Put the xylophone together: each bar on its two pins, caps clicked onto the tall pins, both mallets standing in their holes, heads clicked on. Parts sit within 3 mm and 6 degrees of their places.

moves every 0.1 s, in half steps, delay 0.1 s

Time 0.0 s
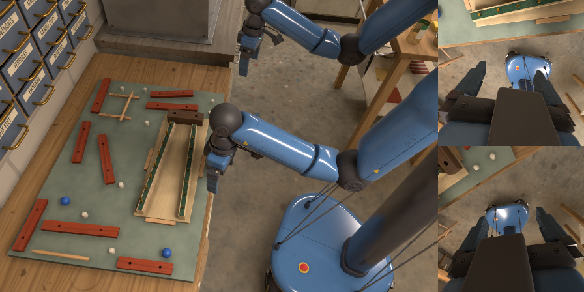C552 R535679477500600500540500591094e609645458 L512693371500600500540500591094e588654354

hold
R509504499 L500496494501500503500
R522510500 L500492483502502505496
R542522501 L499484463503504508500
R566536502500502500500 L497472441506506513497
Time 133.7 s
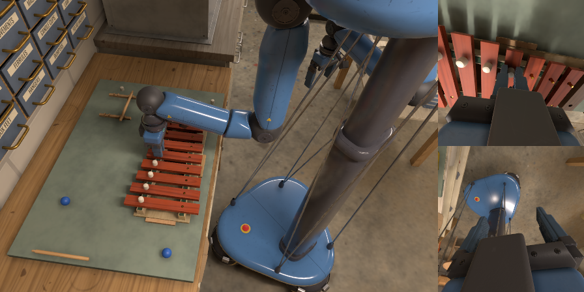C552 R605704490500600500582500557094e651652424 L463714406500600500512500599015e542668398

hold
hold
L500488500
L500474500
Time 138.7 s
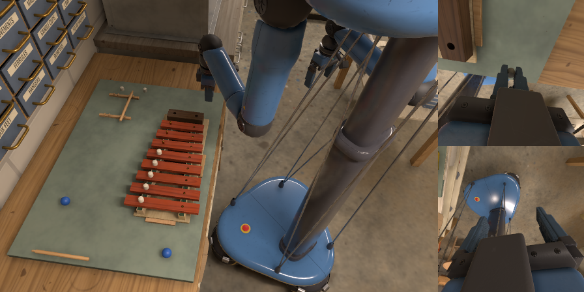C552 R605704490500600500582500557094e651652424 L501716473500600501512499599015e535668403

L448474418
L445480414
L445484414
L445486414
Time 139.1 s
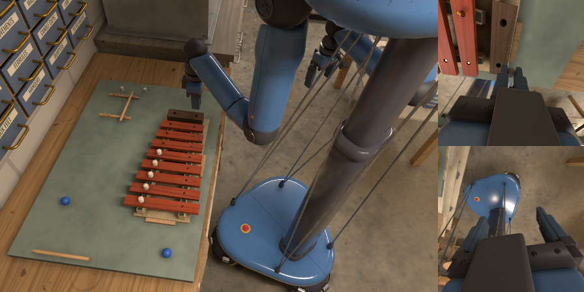C552 R605704489500600500582500557094e651652424 L490711455501600501512499599015e539668396

L445486414
L446486413
L444486412
L443488414
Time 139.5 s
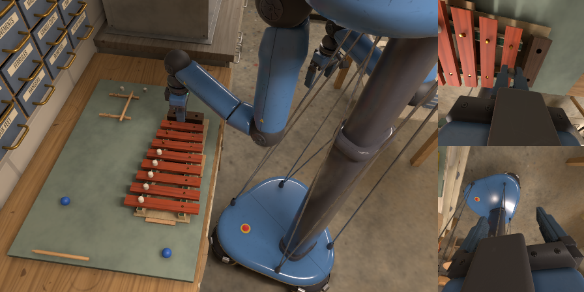C552 R605704490500600500582500557094e651652424 L478708437501600501512499599015e543668395

L446488419
L452490426
L465498446
L478508468
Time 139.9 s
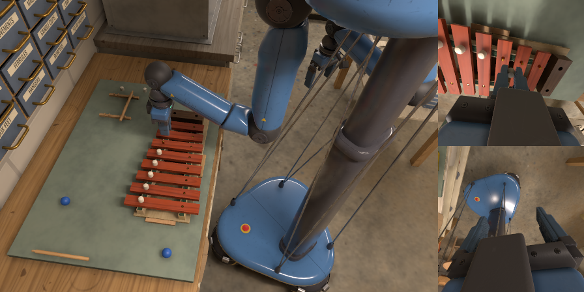C552 R605704490500600500582500557094e651652424 L467705420500600501512499599015e541668397

L489510485
hold
L500502500
hold
hold
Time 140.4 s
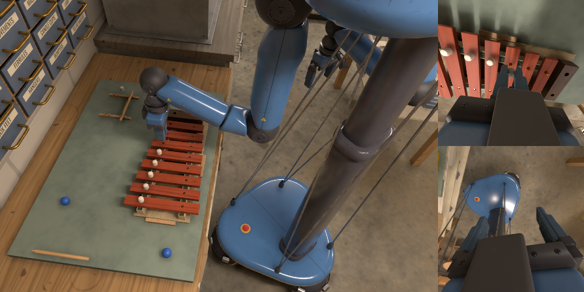C552 R605704490500600500582500557094e651652424 L465707417500600500512500599015e540668398

hold
L500502500
L500506500
L501508498
L503510499
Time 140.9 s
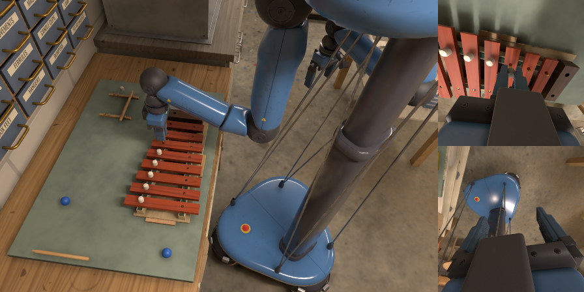C552 R605704490500600500582500557094e651652424 L465708417500600500512500599015e540668398

L500510500
L500508500
L500508500
L500510500
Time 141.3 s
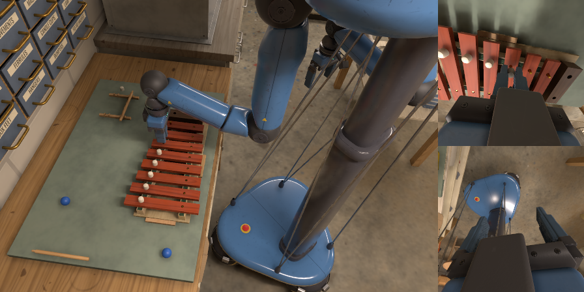C552 R605704490500600500582500557094e651652424 L465710417500600500512500599015e541668398

L500510500
L500510500
L500508500
L500508500
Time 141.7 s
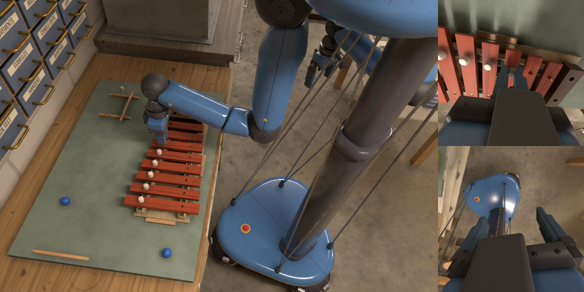C552 R605704490500600500582500557094e651652424 L465712417500600500512500599015e541668398

L501510498
L501510498
L500510500
L500512500
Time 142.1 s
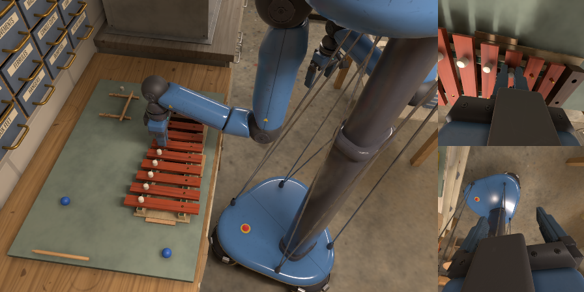C552 R605704490500600500582500557094e651652424 L465714417500600500512500599015e542668398

L500512500
L500512500
L498502499
hold
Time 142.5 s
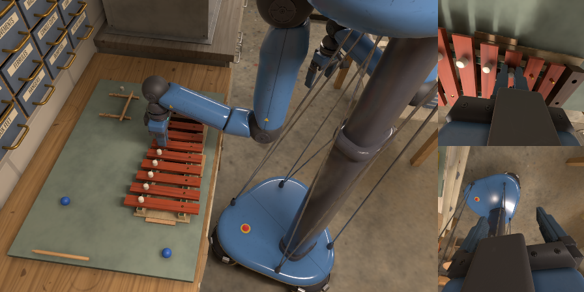C552 R606704490500600500582500557094e651652424 L465714417500600500512500599015e542668398

hold
hold
hold
hold
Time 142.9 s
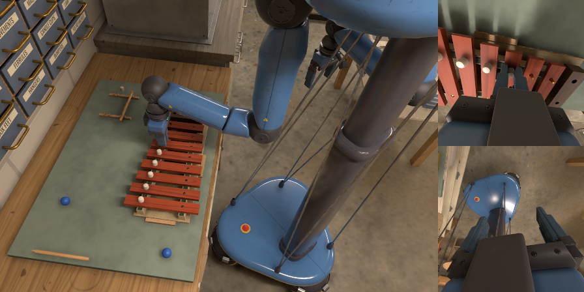C552 R605704490500600500582500557094e651652424 L465714417500600500512500599015e541668398

L500502500500500500510
L500502500500500500508
hold
hold
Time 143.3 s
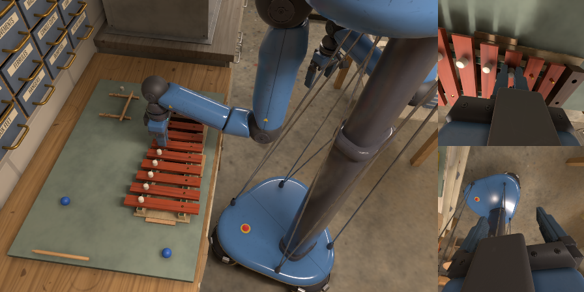C552 R605704490500600500582500557094e651652424 L465714417500600500512500599023e542668398

hold
L500488500
L500474500
L493458512501500503500
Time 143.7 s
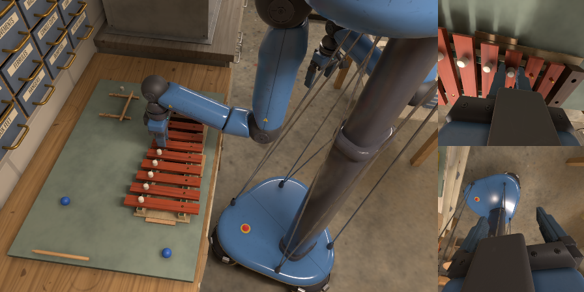C552 R605704490500600500582500557094e651652424 L465713417500600500512500599023e541668398

L480446531500502504500
L462456554500506506500
L446480578501508509503
L438500589502508511500
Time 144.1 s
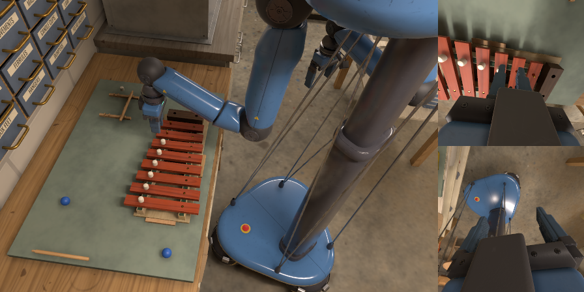C552 R605704489500600500582500557094e651652424 L458703428495600501516500599023e532668401

L437510591504510512500
L437516591504510512500
L439520592504508512500
L439520592504508512500
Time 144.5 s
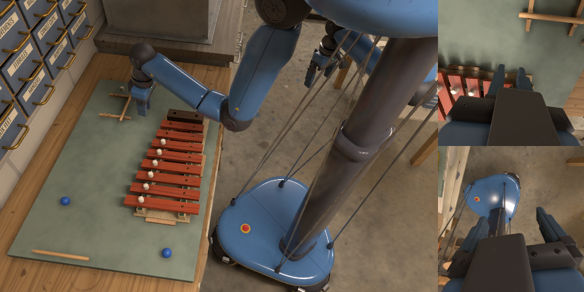C552 R605704490500600500582500557094e651652424 L445706446488599503522500598026e523666406

L437520591504510512500
L437520591504510512503
L437522591504508512500
L437520591506508513500
